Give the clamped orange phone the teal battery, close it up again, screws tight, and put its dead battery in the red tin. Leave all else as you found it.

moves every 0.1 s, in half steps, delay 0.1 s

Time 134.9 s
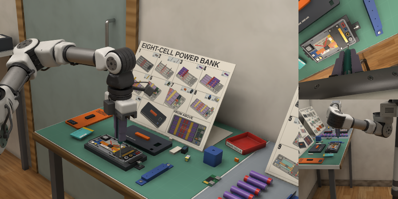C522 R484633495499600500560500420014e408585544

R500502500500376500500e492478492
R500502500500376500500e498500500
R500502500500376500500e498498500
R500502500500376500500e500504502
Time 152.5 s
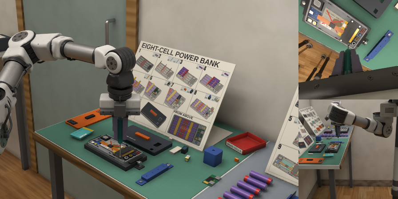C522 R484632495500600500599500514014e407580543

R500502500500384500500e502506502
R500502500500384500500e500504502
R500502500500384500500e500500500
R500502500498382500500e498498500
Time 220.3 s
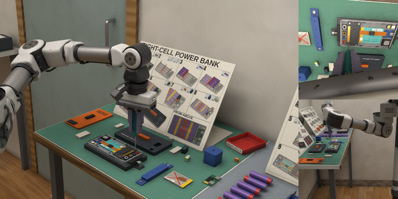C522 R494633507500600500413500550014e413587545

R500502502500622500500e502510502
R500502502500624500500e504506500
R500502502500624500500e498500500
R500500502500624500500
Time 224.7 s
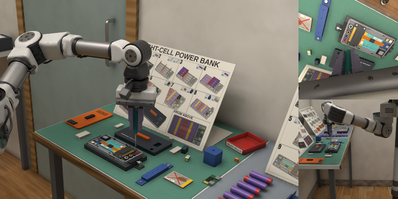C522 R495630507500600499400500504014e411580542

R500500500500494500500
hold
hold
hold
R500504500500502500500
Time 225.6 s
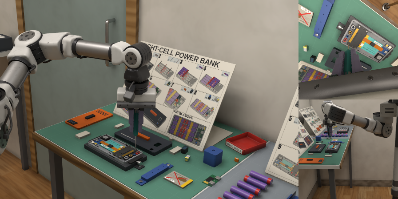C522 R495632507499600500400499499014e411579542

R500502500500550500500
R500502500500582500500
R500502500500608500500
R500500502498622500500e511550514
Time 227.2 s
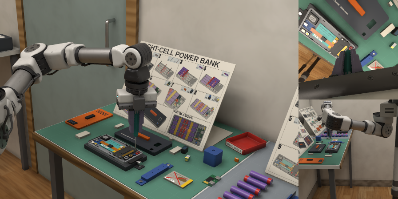C522 R494633507499600499599501512014e414590545

R500500500500626500500e496494500
R502500500500624500500e502502500
R502500500500624500500e502502500
R500500500500624500500e498498500
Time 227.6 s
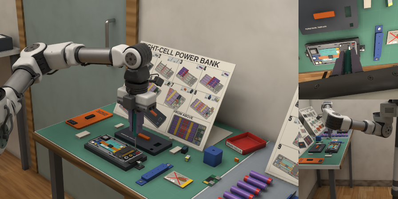C522 R495633507499600499573500432014e414589545

R500500500500616500500
R500496500
R500492500502508500500
R500490500502444500500e492470494
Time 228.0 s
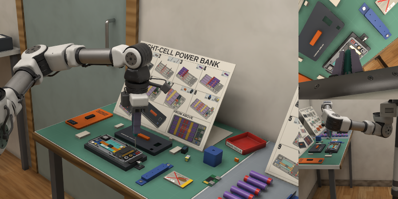C522 R495632507499600499520499402014e414591545

R500492500500402500500e486456489
R500496500498380500500e488462490
R500498500500376500500e490472492
R500500500500376500500
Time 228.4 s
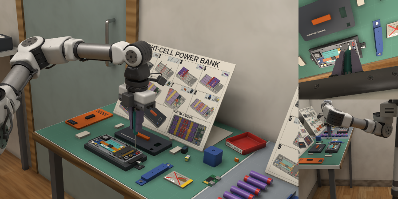C522 R495631507499600499577500436014e413584544

R498500500500376500500e492480494
R498498500500376500500e494488498
R500498500500376500500e500498500
R500500500500376500500e498498500
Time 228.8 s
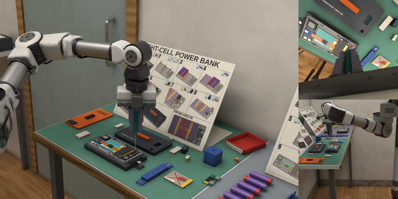C522 R494631507499600499599501517014e411580542

R500500500500376500500e498500500
R498498500500374500500e496494498
R500498500500374500500e498508504
R500500498500376500500e498500500
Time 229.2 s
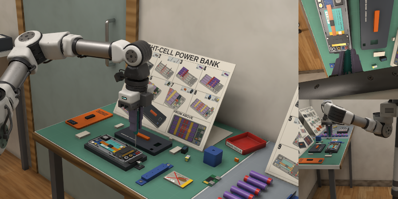C522 R494631507499600499550501587014e411579542

R500500498500376500500e502506502
R500498500502374500500e498492498
R500498498500374500500e504502500
R500500500500376500500e500496498
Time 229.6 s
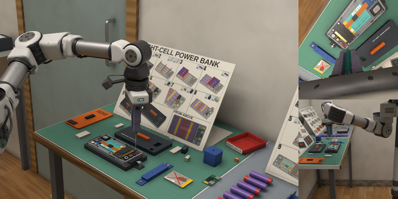C522 R494630507499600500466500594014e411580542

R500500500500376500500e498494498
R500500500500376500500e502502500
R500498498500376500500e502504502
R502500500500376500500e504506502
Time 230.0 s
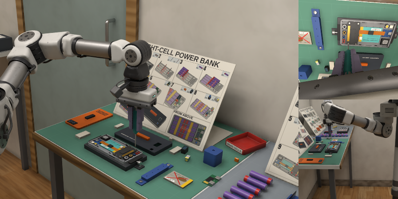C522 R494630507500600499406500535014e411579542

R502500500500382500500
R500500500500422500500e498488494
hold
hold
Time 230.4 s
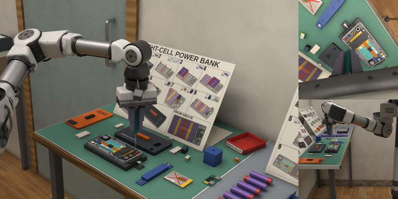C522 R495630507500600500405500469014e411578542

R500500500500500500500
hold
hold
R500506500
R500512500500498500500
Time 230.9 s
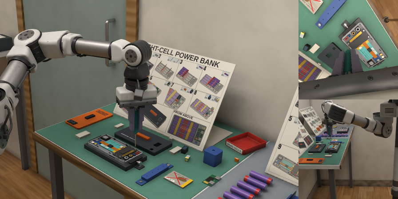C522 R495630507500600500405500469014e411578542

R500514500
R500510500500504500500
R500504500500524500500
R500502500500548500500
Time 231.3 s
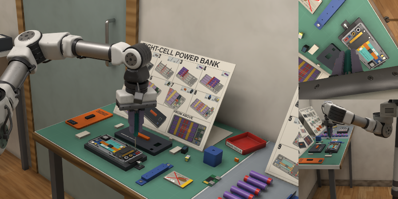C522 R494633507500600500404500470014e411579542

R500502500500580500500
R500502500500604500500
R500502500500616500500
R500502500498618500500e511546512
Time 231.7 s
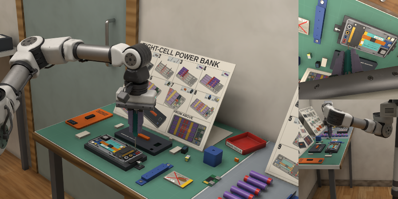C522 R494633507499600500404500529014e412584544

R500502502498620500500e504528508
R500502502500620500500e500512504
R500502502500618500500e500506502
R500502500500618500500e498498500
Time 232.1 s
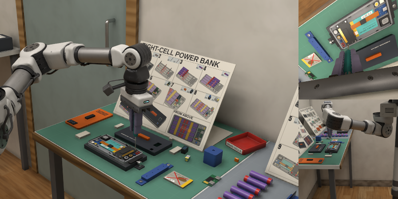C522 R494633507499600499457500590014e413589545

R500502502500620500500
R500502500500620500500e500502500
R500502502500618500500e500500500
R500502502500618500500e500500500
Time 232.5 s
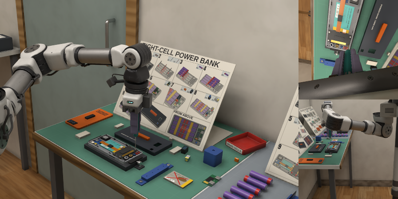C522 R494633507499600499538501593014e414590545

R502502502500620500500e498496500
R502502500500620500500
R502502500500618500500e500494498
R502502500500618500500e500498500
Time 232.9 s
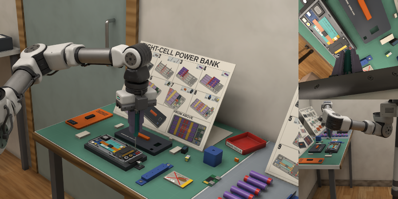C522 R494633507499600499594501535014e414590545

R502502500500618500500e498492498
R502502500500620498500e498498500
R500502500500620498500
R502502500500620498500e500500500
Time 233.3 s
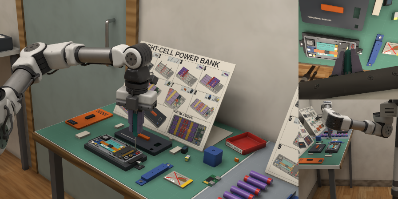C522 R495633507499600499589500454014e414589545

R502502500502618500500
R502502498502618500500e502494498
R500502498500618500500e498496500
R500500500500610500500
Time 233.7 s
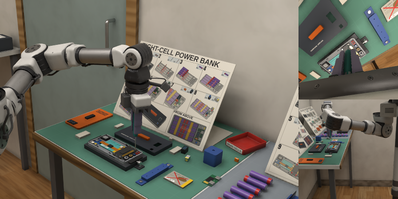C522 R495633507499600500526500403014e414590545

R500496500500564498500
R500492500500506500500
R500490500500442500500
R500492500500400500500
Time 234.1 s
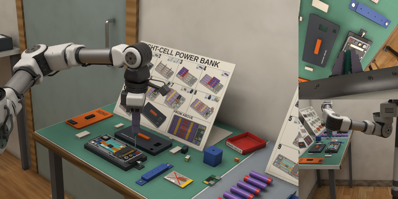C522 R495632507499600499495499400014e414591545

R500496500500380500500
R500498502500376500500e488468492
R500498502500376500500
R500500500500376500500e490470490
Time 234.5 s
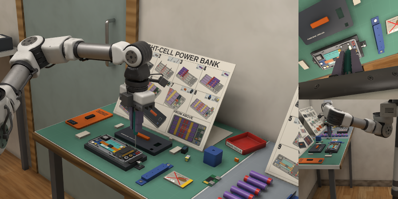C522 R495631507499600500570500429014e413584544

R498500500500376500500e494486496
R498500500500376500500e496496500
R500498500500376500500e498502502
R500498500500376500500e498496498
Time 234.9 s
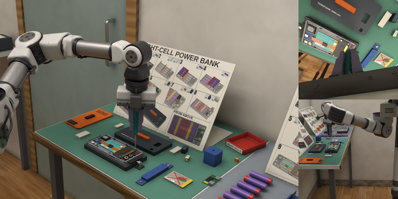C522 R494631507499600500600501508014e411580542

R500498500500376500500e496502502
R498500500500374500500e500506502
R498500498500374500500e500502502
R500500498500376500500e500504502
